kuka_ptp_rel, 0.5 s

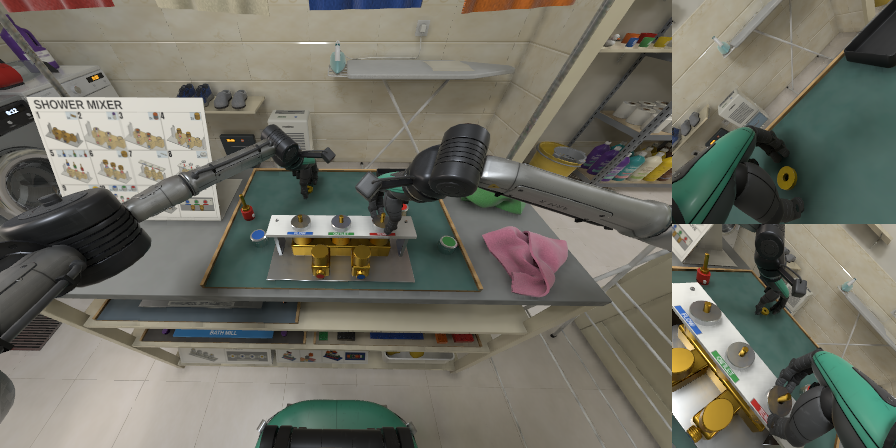R joints 81 52 -72 126 -127 77 -125, 472 -92 115, 0 0 -100, 95 30 0, 34, tips 15 21 124, 24 70 126, 6 70 125, -10 40 64, -21 39 57. L joints 81 23 -77 63 53 -56 33, 696 90 22, 0 0 -100, -98 20 0, 54, tips 15 -13 124, 23 -82 125, 6 -82 125, -10 -40 63, -22 -40 57. Torso joints 221. Base. Head 1 39. Camera 150 1 450, 68 1 -74, 1 -100 0

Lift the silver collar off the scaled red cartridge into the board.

R: PTP_REL {A1 4.19, A2 0.32, A3 3.68, A4 -0.74, A5 6.34, A6 3.60, A7 -2.06}
R: GRIP(19.0)
R: SET_thumb({thumb_x -0.1, thumb_y 2.3, thumb_z -0.3})
R: SET_index({index_x -0.1, index_y -1.6, index_z -0.2})
R: SET_middle({middle_x 0.0, middle_y -1.4, middle_z -0.2})
R: SET_ring({ring_x 0.1, ring_y -0.1, ring_z -4.3})
R: SET_little({little_x 0.1, little_y 0.5, little_z -2.7})
L: PTP_REL {A1 2.68, A2 5.71, A3 -0.94, A4 11.69, A5 0.86, A6 -4.79, A7 4.33}
L: GRIP(55.1)
L: SET_thumb({thumb_x 0.0, thumb_y 1.3, thumb_z 0.1})
L: SET_index({index_x 0.0, index_y 0.0, index_z 0.1})
L: SET_middle({middle_x 0.5, middle_y -0.4, middle_z -0.2})
L: SET_ring({ring_x 0.0, ring_y 0.0, ring_z 1.3})
